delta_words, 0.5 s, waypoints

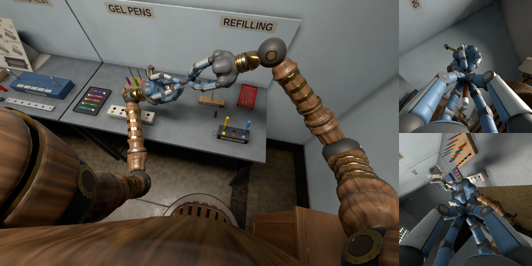R -27 447 480, -86 49 13, -5 16 -99, 6, tips 0 -13 178, 12 -1 179, 0 12 179, -13 0 179. L -85 480 489, 88 -45 -17, -39 -87 32, 6, tips 0 13 178, 13 0 178, 0 -13 179, -13 0 178. Camera 772, 0 88 48, 100 0 0

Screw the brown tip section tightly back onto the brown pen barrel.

R left 2 tipnear 31 cw 18 tipleft 5 close 6t500505498i492500496m500493496r508500496 L right 1 near 1 tipaway 28 ccw 16 tipright 5 close 6t499492496i489501494m499510494r512500493
